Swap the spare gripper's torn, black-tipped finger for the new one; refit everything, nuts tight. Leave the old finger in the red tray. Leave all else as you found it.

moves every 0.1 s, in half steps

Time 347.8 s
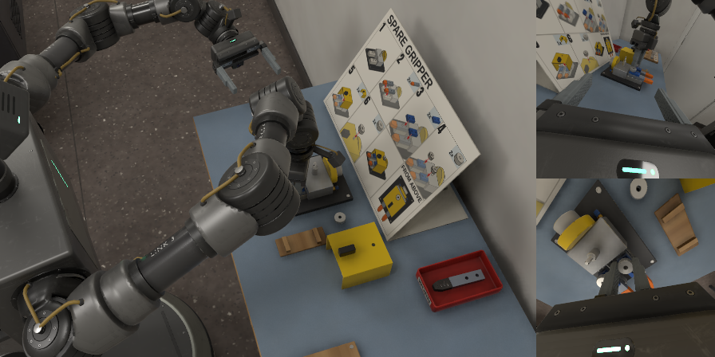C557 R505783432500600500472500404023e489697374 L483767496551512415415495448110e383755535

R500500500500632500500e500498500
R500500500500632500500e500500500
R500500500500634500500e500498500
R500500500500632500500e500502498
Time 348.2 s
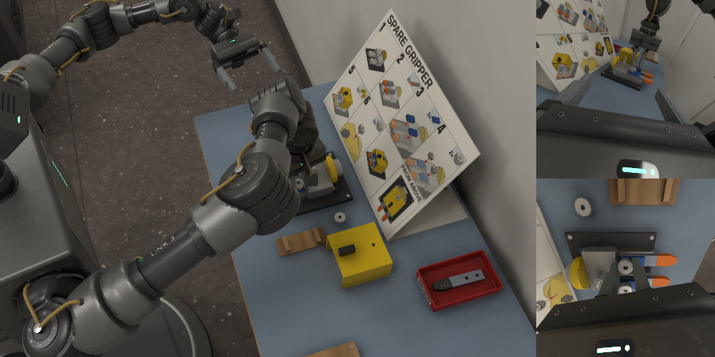C557 R505783432500600500408500461023e489697374 L483767496551512415415495448110e383755535

R500500500500632500500e502504498
R500500500500632500500e500500498
R500500500500634500500e498496500
R500500500500634500500e500500498
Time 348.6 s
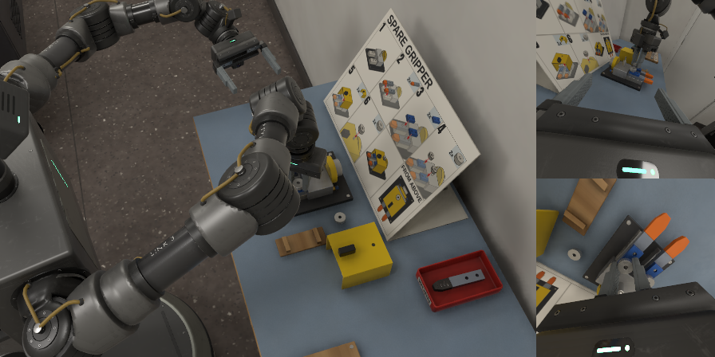C557 R505783432500600500411500545023e489697374 L483767496551512415415495448110e383755535

R500500500500622500500
R500500500500580500500
R500500500500536500500
hold
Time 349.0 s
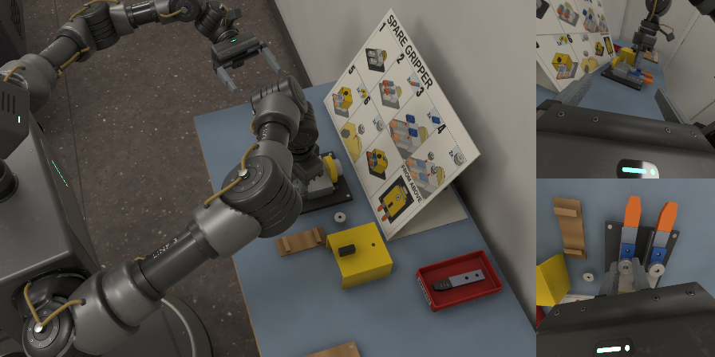C557 R505783432500600500441500580023e490699374 L483767496551512415415495448110e383755535

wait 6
R500502500500500500515
R500502500500500500509
hold
hold
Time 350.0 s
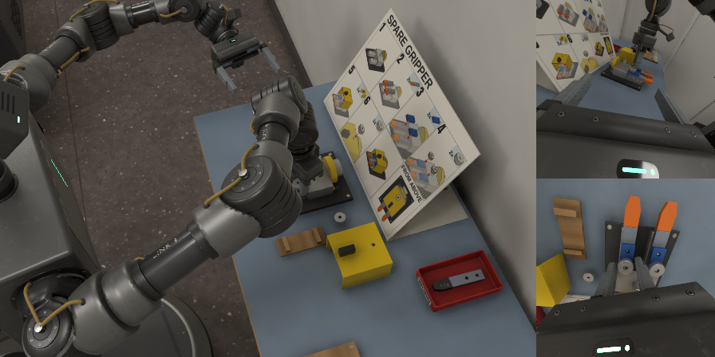C557 R505783432500600500441500581032e490699374 L483767496551512415415495448110e383755535

R500500500500488500500
R500498500500446500500
R500498500500402500500e487474501
R500498500500376500500
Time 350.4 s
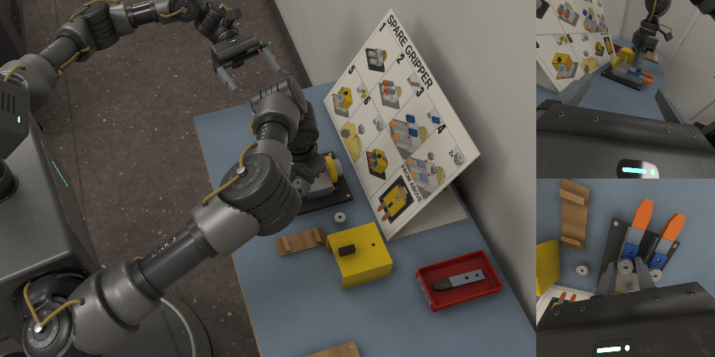C557 R505783432500600500419500559032e489697374 L483767496551512415415495448110e383755535

R500498500500368500500
R500498500502368500500e483468503
R500500498500366500500
R500500498500366498500
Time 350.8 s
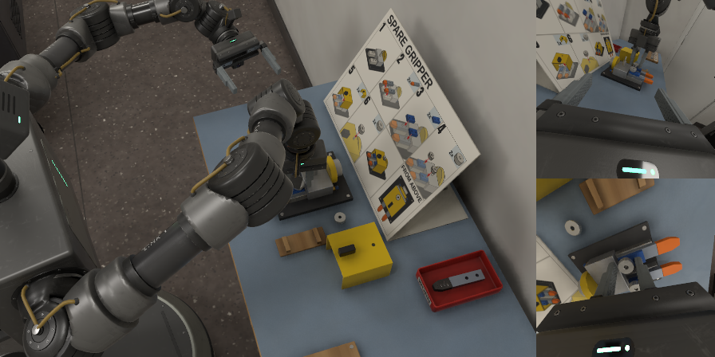C557 R506783432500600500403500476032e486691375 L483767496551512415415495448110e383755535

R498500500500366498500e494490501
R498500500500368500500
R500500500500368500500e502502498
R502498500500368500500e502502498
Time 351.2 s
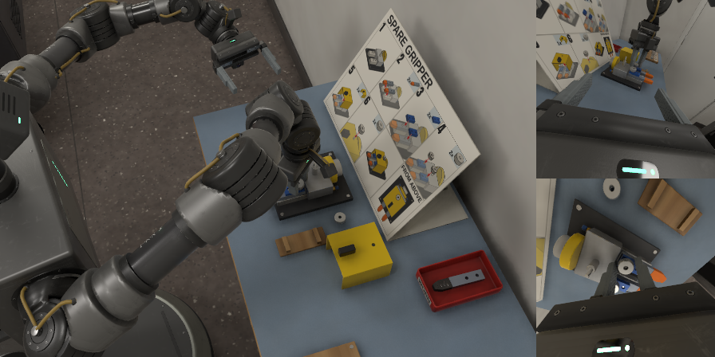C557 R505783432500600500458500409032e484689376 L483767496551512415415495448110e383755535

R500498500500368500500e505504497
R500500500500366500500
R500500500500368500500e498498500
R500500500500366500500e502504498
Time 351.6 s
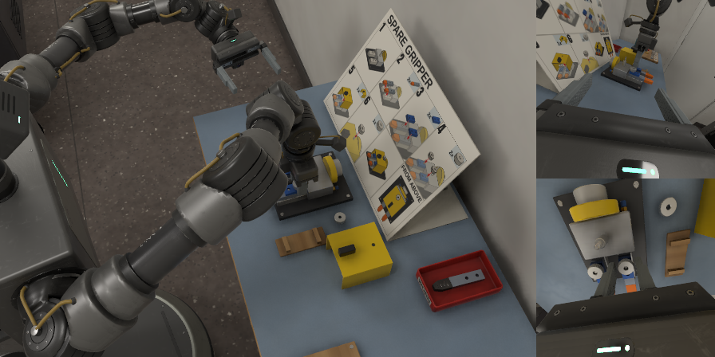C557 R505783432500600500543500410032e484689376 L483767496551512415415495448110e383755535

R500500500500368500500e503504497
R500500500500366500500e500498498
R500500498500366500500e498498500
R498498500500368500500e500500498
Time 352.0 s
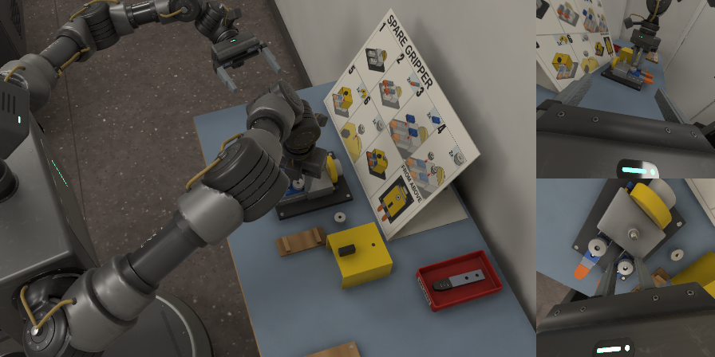C557 R506783432500600500597500475032e485689376 L483767496551512415415495448110e383755535

R500500500500368500500e502504498
R500500500500366500500
R500500500500368500500e500500500
R498500500500368500500e500500498
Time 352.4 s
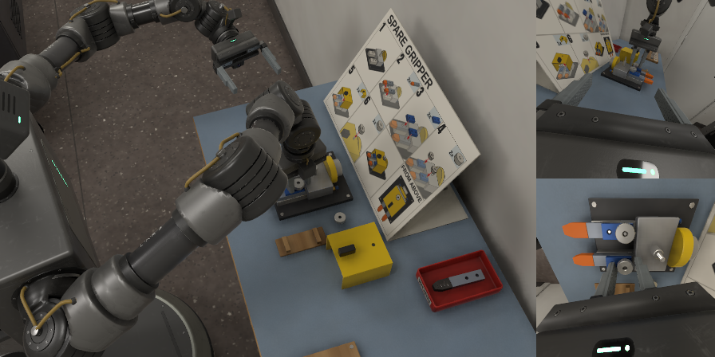C557 R505783432500600500581500559032e484689376 L483767496551512415415495448110e383755535

R500500500500380500468
R500500498500420500500
hold
R500498500
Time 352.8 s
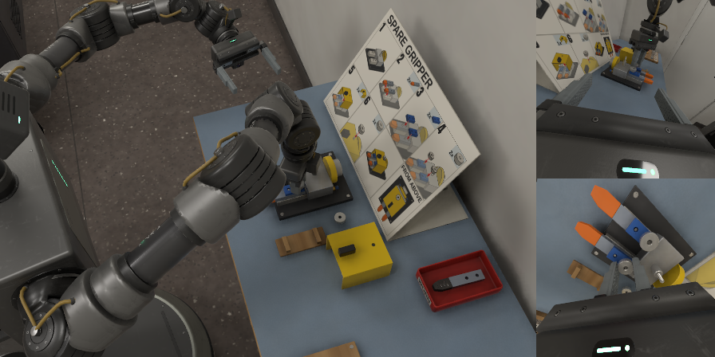C557 R505783432500600500537500593024e484688376 L483767496551512415415495448110e383755535

hold
hold
R500498500500512500500
R500498500500552500500
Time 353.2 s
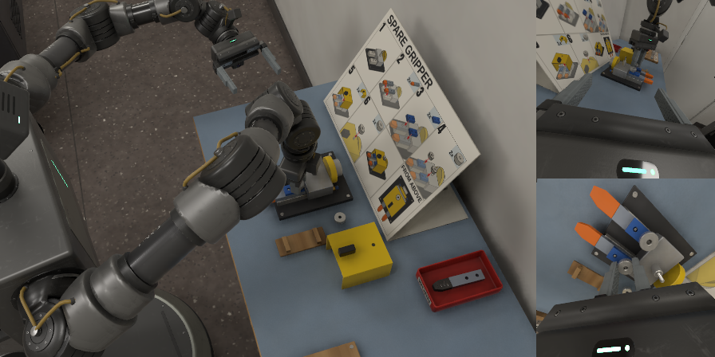C557 R505783432500600500541500591023e484688376 L483767496551512415415495448110e383755535

R500498500502596500500
R500498500502624500500
R500498500500628500500
R500498500500628500500
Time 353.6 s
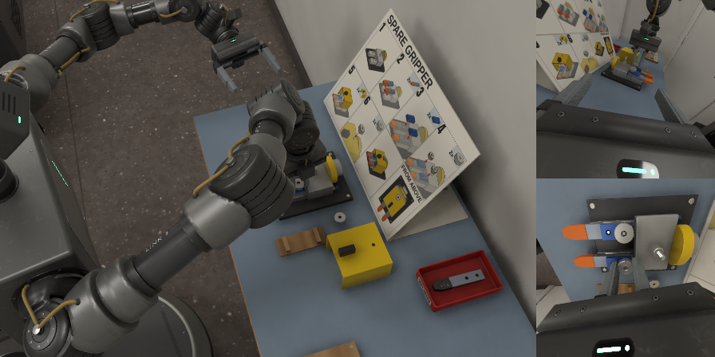C557 R505783432500600500593500536023e487693375 L483767496551512415415495448110e383755535

R500498502500630500500
R500498500500630500500e511522494
R500498500502628500500e509514498
R500498500500630500500e502504498
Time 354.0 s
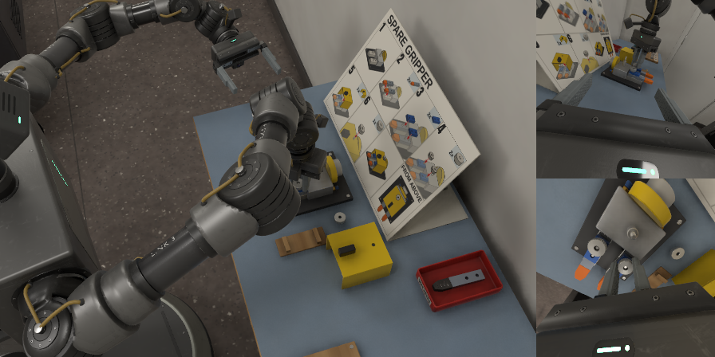C557 R505783432500600500588500453023e489697374 L483767496551512415415495448110e383755535

R500498500500630500500e500500500
R500498500500630500500e500500500
R500498500500630500500e498496500
R500498500500630500500
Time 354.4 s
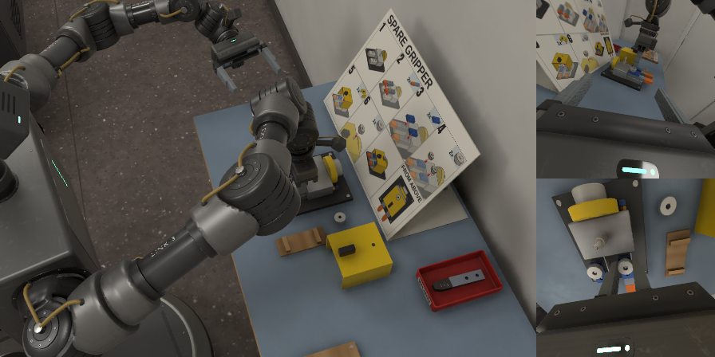C557 R505783432500600500522500402023e489697374 L483767496551512415415495448110e383755535

R500498500500628500500e500500500
R500498500500630500500e498496500
R500498500500630500500e498494502
R500498500500630500500e500498500
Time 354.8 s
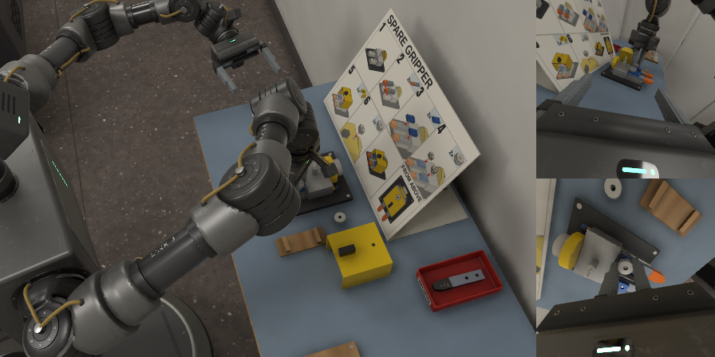C557 R505783432500600500441500420023e489698374 L483767496551512415415495448110e383755535

R500498500500630500500e500498500
R500498500500628500500e500500500
R500498500500630500500e500500500
R500498500500628500500e498496502
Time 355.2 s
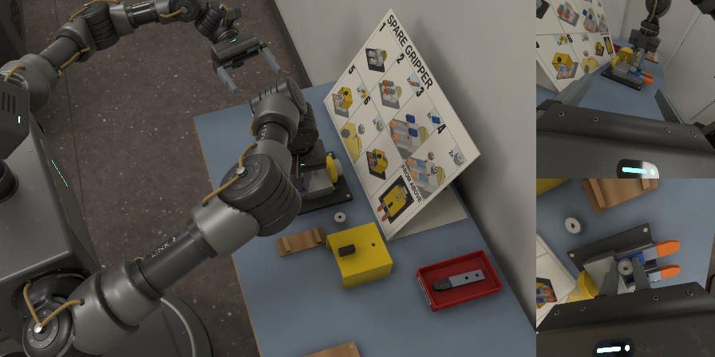C557 R505783432500600500400500491023e490698374 L483767496551512415415495448110e383755535

R500498500500630500500e498496502
R500498500500630500500e500500500
R500498500500624500500
R500498500500598500500
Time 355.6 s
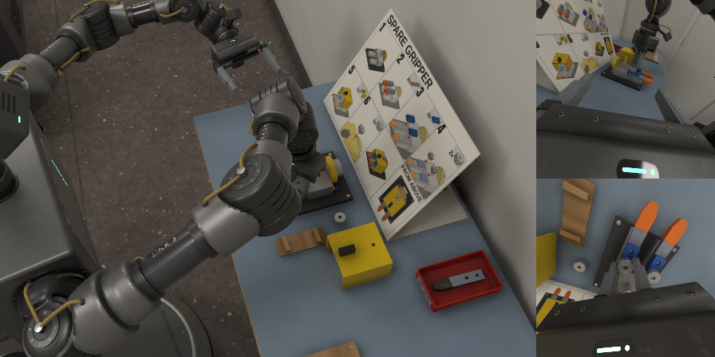C557 R506783432500600500425500566024e490698374 L483767496551512415415495448110e383755535

R500498498500564500500e502504500
R498498500500532500500
hold
hold
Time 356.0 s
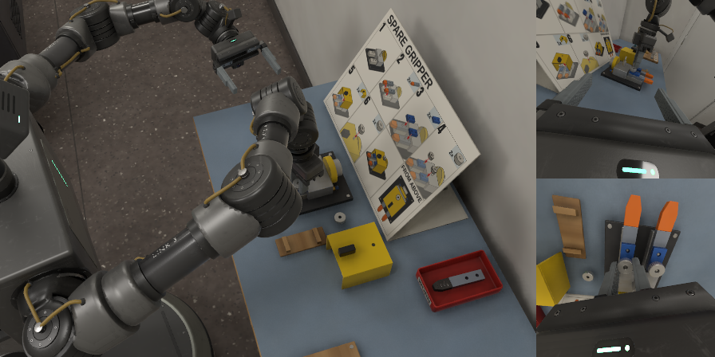C557 R506783432500600500440500580023e490699374 L483767496551512415415495448110e383755535

R498498500500502500514
R498498500500502500511
hold
hold
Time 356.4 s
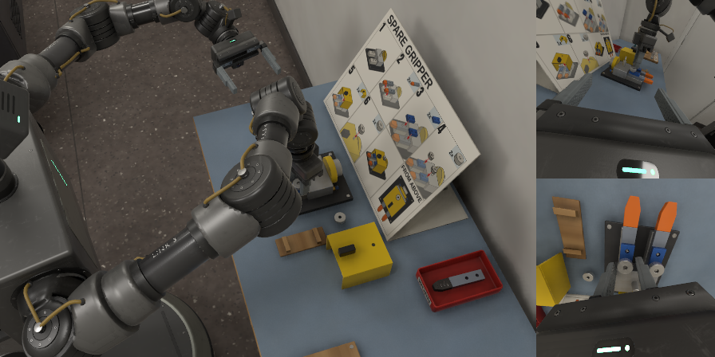C557 R505783432500600500440500580034e490699374 L483767496551512415415495448110e383755535

hold
R502486498500498502500
R503462497500494502500
R508444481497468503500e479444491
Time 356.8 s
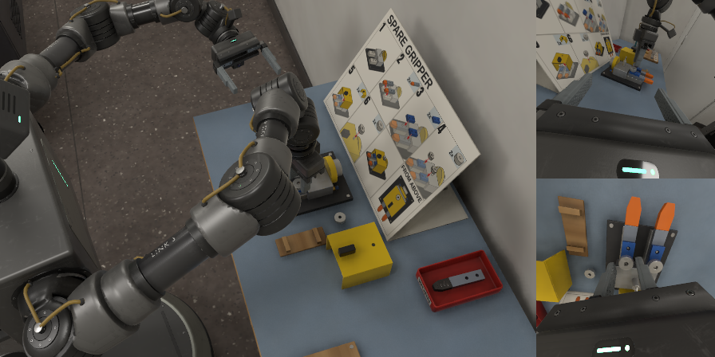C557 R506779432499600500438500579034e489697374 L483767496551512415415495448110e383755535

R515440460495432505503e474430486
R523454440491402506500e474434488
R528474434486388507500e475450491
R531490433485386505500e483466494
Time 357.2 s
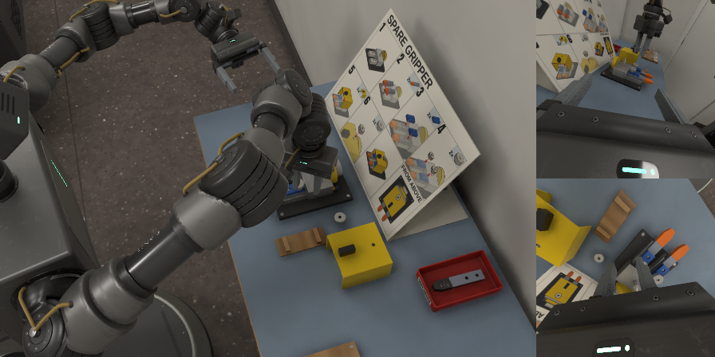C557 R510771421498600492403500526034e485685371 L483767495551512415415495448110e383755535

R532496435483386503503e490476488
R533498433484386499495e501484478
R535498434483386494500e505482468
R536500436480390490500e506482464
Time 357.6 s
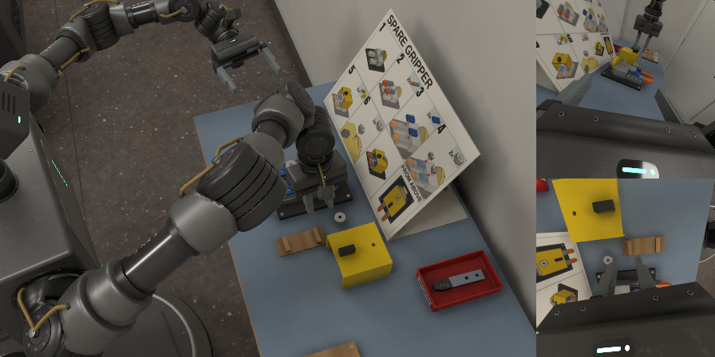C557 R517771408509598484412501453033e484681367 L483767496551512415415495448110e383755535

R535496442475396482500e498476469
R534496448473404474500e496476471
R535494452473412464500e499478465
R536494457479416457500e503480456
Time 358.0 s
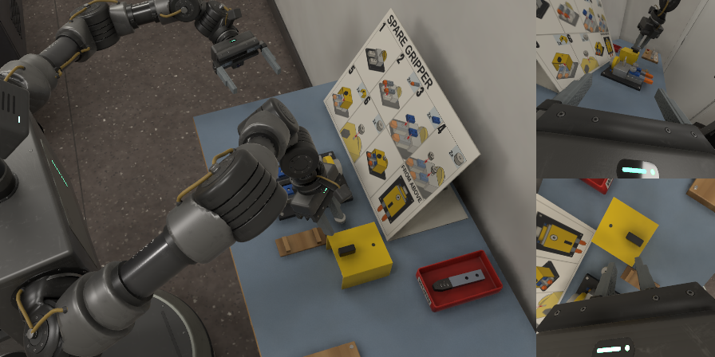C557 R524770399539590482457501410033e484677361 L483767496551512415415495448110e383755535

R535496460483418453500e516492436
R532496464492420453500e530508416
R529498469497420454500e543530393
R526502475501430459500e547544385
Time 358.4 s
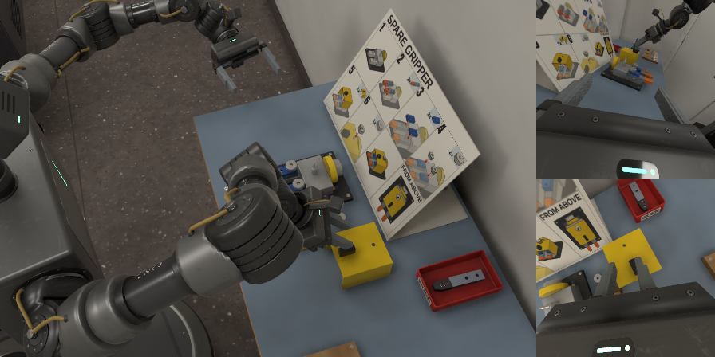C557 R530770392568573507510500400033e489678346 L483767496551512415415495448110e383755535

R518508481505448468500e545560393
R510506490504468480500e530548425
Re517528459
hold
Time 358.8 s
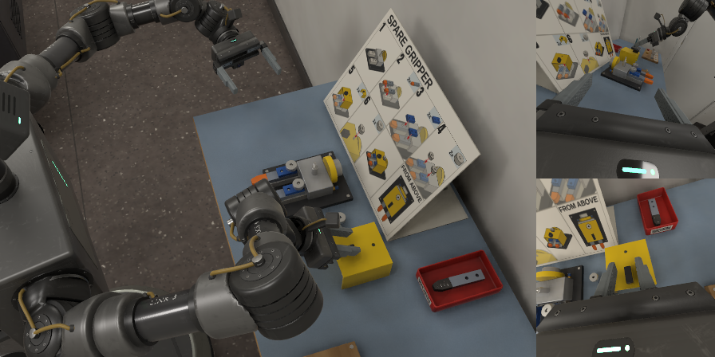C557 R532771390573565522529500404033e496686330 L483767495551512415415495448110e383755535

R500500500
hold
R502504498
R500520500
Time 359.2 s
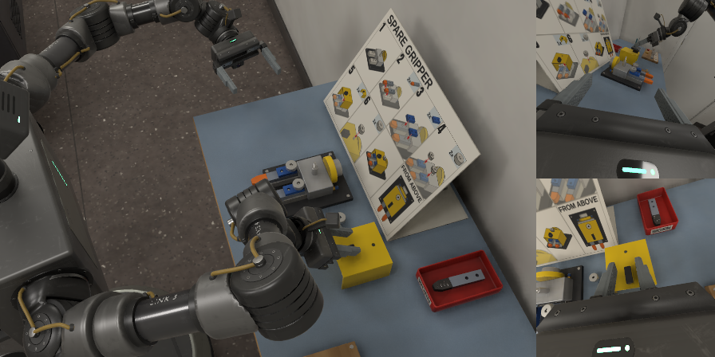C557 R532771390573565522529500404033e496687330 L483767496551512415415495448110e383755535

R500534500e515534507
R498540500e520544504
R500532500e516542499
R500520500
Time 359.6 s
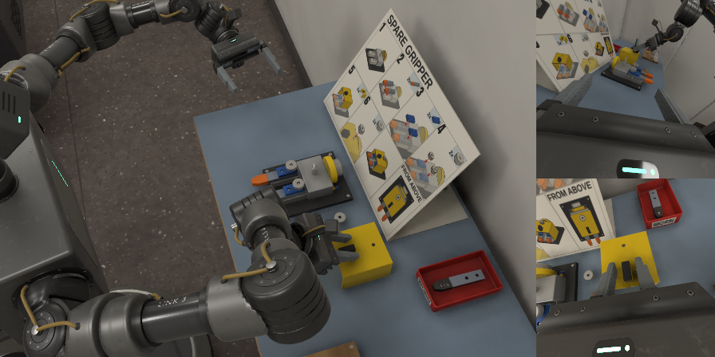C557 R532778390573565522529500404033e499693331 L483767496551512415415495448110e383755535

hold
hold
R498498500500500500467
hold
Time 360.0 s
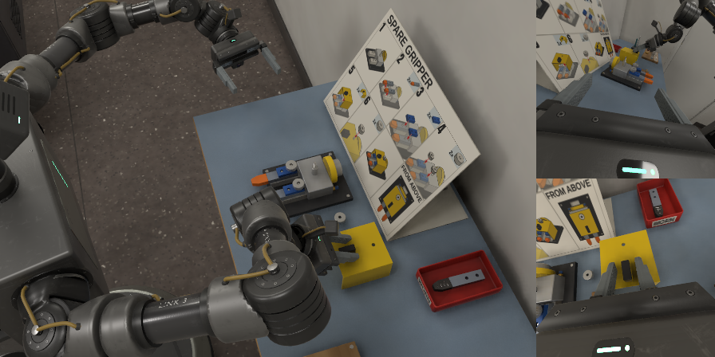C557 R531778390573565522529500404031e499695331 L483767496551512415415495448110e383755535

hold
R500500500
hold
hold
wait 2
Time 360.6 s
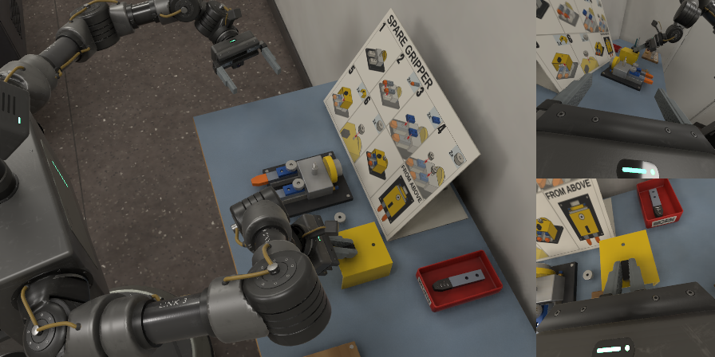C557 R532778390573565522529500404013e499695331 L483767496551512415415495448110e383755535

R500474500
R500444500
R500404500
R495382503e461422473
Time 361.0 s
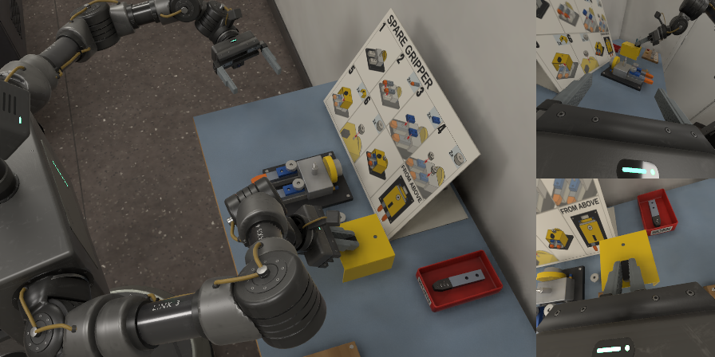C557 R532767390573565522529500404013e497689328 L483767496551512415415495448110e383755535

R484378529e454414506
R465398560e450416551
R447436593e444422607
R437470611e444442635
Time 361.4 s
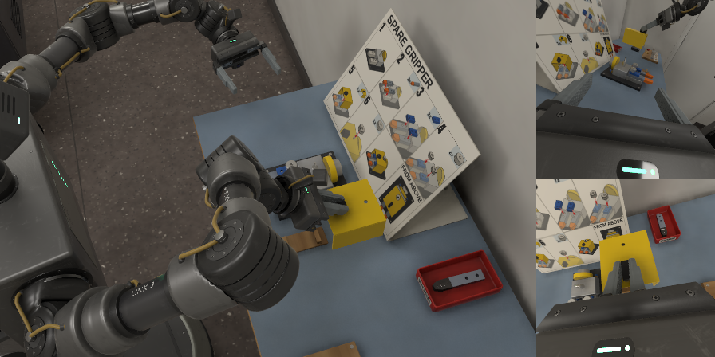C557 R524750402573565522529500404013e487673335 L483767495551512415415495448110e383755535

R431492622e437458650
R429500620e427470648
R430502618e427482638
R430510616e436502627
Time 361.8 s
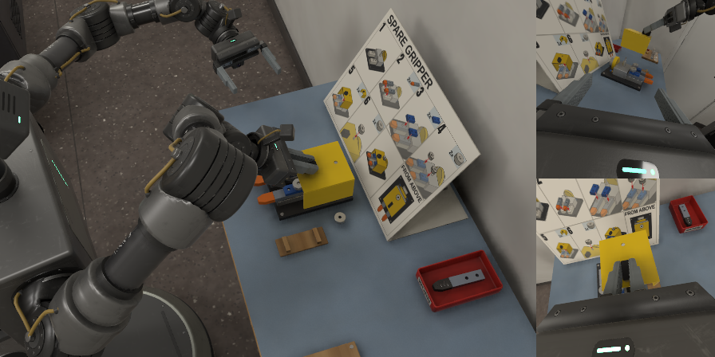C557 R511750425573565521528500404013e474666363 L483767496551512415415495448110e383755535

R442542600
R457572575
R477582542502500498500
R491568514
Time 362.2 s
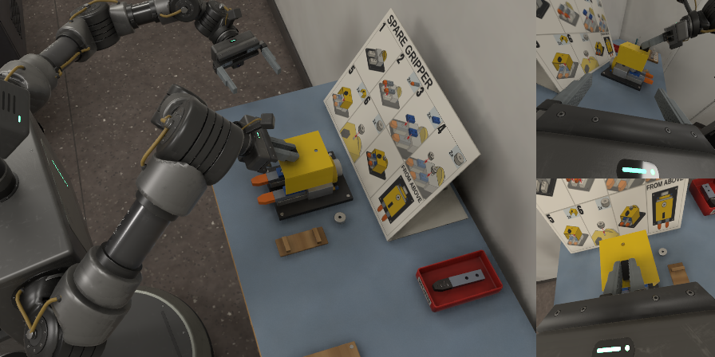C557 R504762438573564522528500404013e469674382 L483767496551512415415495448110e383755535

R498540500
R498514498500500500500
hold
hold
